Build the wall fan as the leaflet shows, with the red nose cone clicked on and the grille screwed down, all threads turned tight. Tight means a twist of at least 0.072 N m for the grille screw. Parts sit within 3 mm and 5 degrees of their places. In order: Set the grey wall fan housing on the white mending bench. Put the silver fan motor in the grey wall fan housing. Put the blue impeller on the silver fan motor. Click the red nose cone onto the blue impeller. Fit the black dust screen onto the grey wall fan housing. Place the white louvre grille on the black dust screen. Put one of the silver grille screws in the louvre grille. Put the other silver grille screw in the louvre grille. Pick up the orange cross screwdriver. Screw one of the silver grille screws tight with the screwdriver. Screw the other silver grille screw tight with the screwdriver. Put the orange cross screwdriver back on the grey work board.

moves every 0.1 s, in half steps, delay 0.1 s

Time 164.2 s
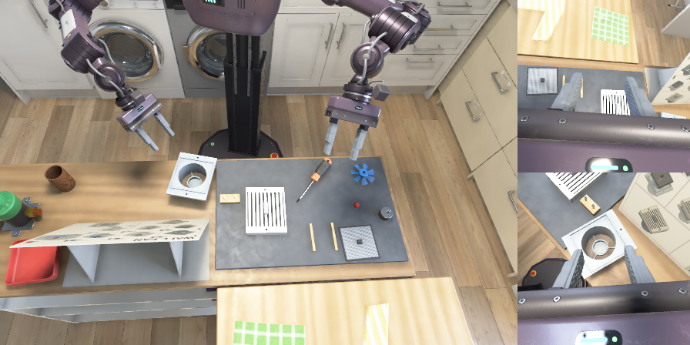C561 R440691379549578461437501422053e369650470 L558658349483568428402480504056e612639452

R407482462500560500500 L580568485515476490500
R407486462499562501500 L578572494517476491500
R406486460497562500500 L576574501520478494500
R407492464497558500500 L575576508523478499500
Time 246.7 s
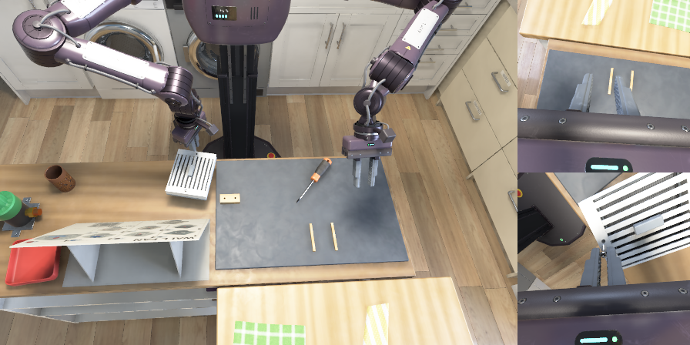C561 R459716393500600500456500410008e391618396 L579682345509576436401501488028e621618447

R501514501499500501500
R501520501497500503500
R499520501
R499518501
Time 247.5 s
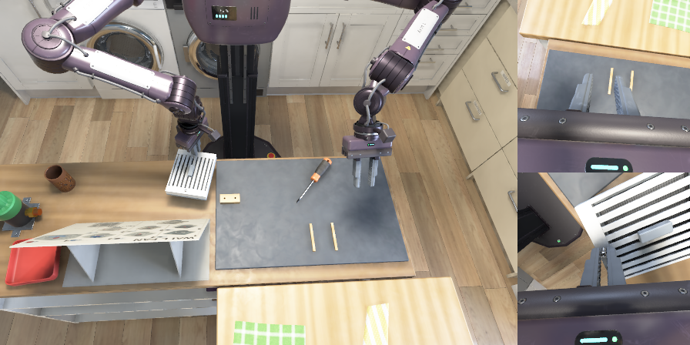C561 R459723393499600499456498410008e394622395 L579682345509576436401501488028e621618447

hold
R499500501
hold
hold
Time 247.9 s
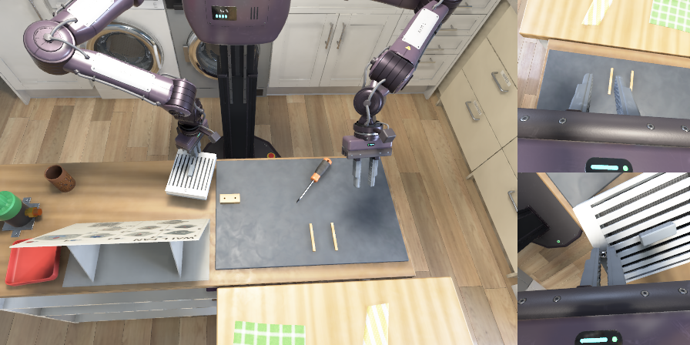C561 R459725393499600499456498410008e394623395 L579682345509576436401501488028e621618447

hold
hold
R500498500
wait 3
R499498501500500500512 L497498503500500500520
hold
hold
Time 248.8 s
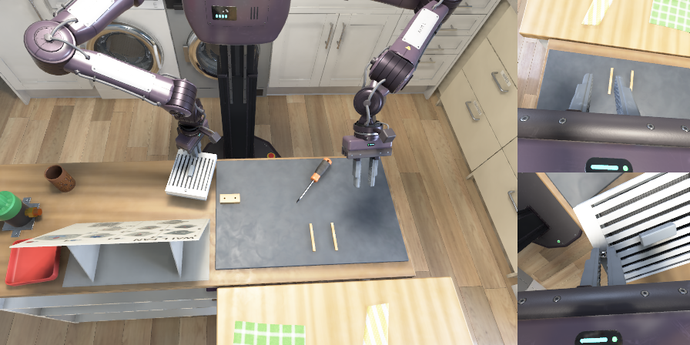C561 R460725393499600499456498410008e394622395 L578682345509577436401501488028e621618447

hold
hold
hold
R497488503 L495508509503504500500
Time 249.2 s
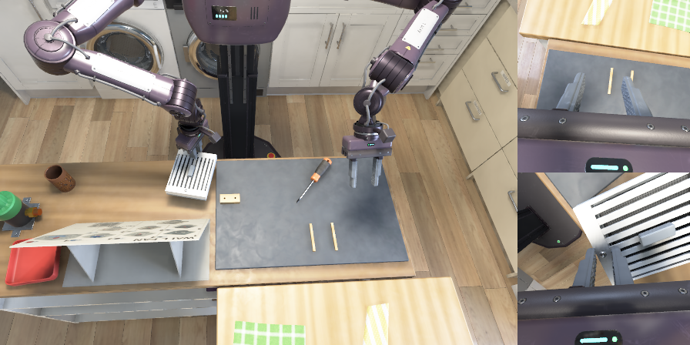C561 R460725393499600499456498410020e394622395 L578682345509577436401501488048e621618447

R497468503 L486522523510512501500
R499446501 L477542539521522501500
R497426500499500499500e487456505 L470560555528530499500
R494412495499502499500 L465572563532536498500
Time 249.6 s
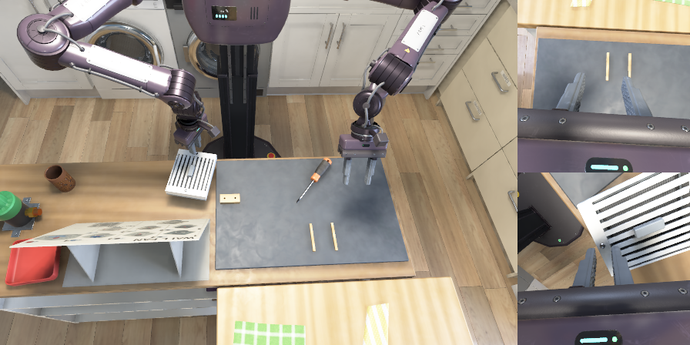C561 R459714393499600498456498410020e392616396 L574691352499585447400502504048e621619447

R494404489497504497500e482426513 L462576569537538496500
R491404483497506494500e482410522 L462578572537538493500
R487406476494508492500e467428538 L465576572537538490500
R482408467490512490500e460448548 L467576570535538489500
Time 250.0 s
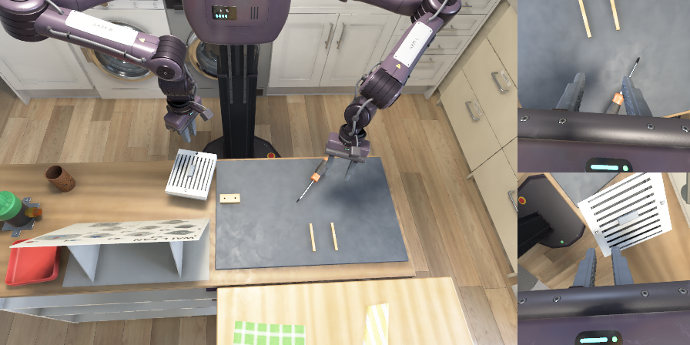C561 R458692388503600495452497413020e386600401 L567709367492596474406501533048e618623440

R477414454487516488500e459458555 L469574567532538486500
R473424441484518485500e452480559 L475568559527532487500
R467436430481522482500e452502559 L480560544519524488500
R464450419477524481500e455516556 L488550530514516491500
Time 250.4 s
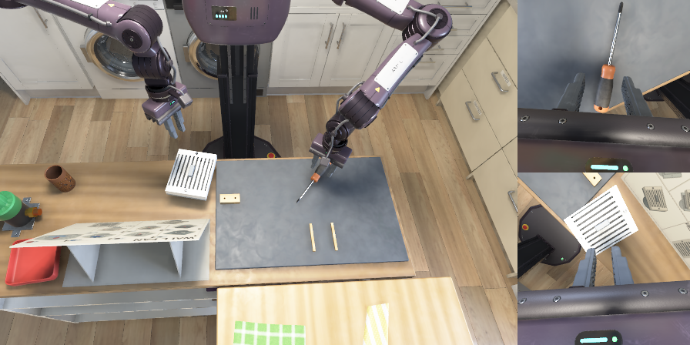C561 R453677378512598484441494419020e378595411 L561723379497600495416500554048e614628432

R462464412471526481500 L495536517507508496500
R458472408468530481500 L497522509503504497500
R458476408468530481500
R452478408468532484500
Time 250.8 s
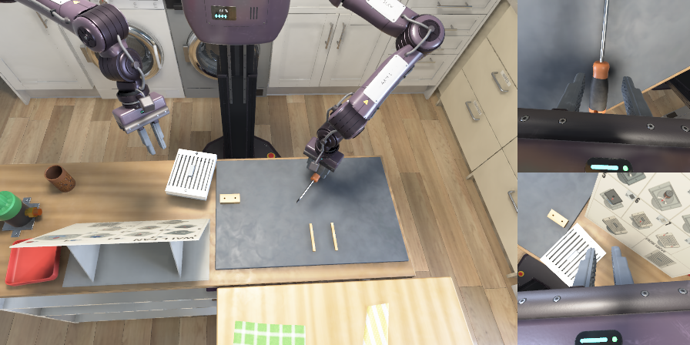C561 R443669355521588457422488438020e368601426 L560730382500600500419500559048e610632427

R447480411469534487500
R436480425476540488500
R422482443485548486500
R414486460494552486500
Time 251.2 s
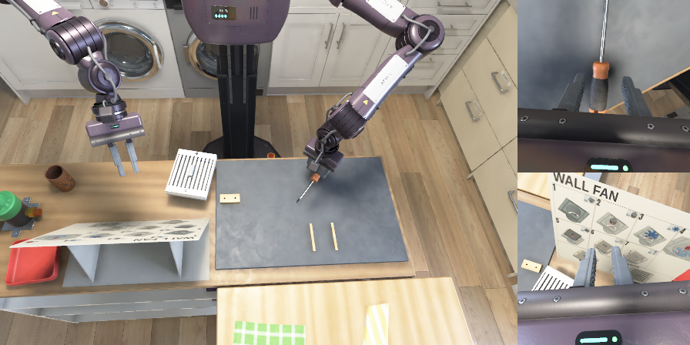C561 R431665339514578439408487463020e366605430 L560730382500600500419500559048e610632427

R412492477500552486500
R422504487500546486500
R439520492500536489500
R457528496501524493500
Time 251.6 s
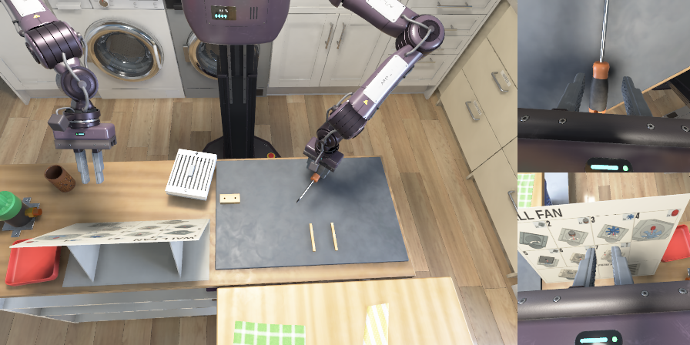C561 R413665333499576436400498499020e364607434 L560730382500600500419500559048e610632427

R480528498500512497500
R496520502
R500508503500502500500
hold
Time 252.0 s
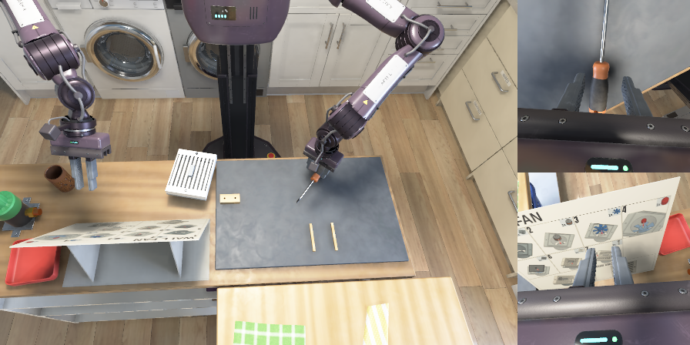C561 R409670332496577436400500507020e364608434 L560730382500600500419500559048e610632427

hold
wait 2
R503498503
R504498504 L503500503
hold
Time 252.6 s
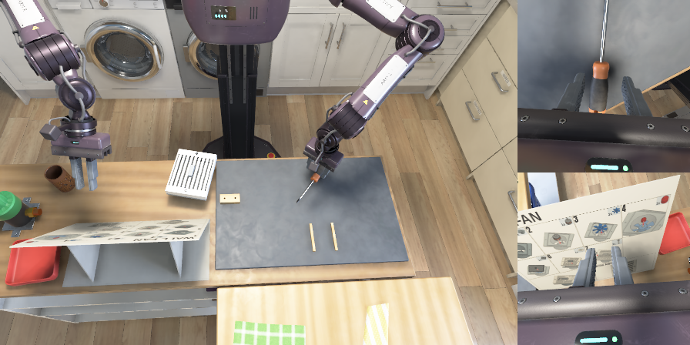C561 R409671333495577436400500508020e364608434 L560730382500600500419500559048e610632427

hold
hold
L503518500
L506538500
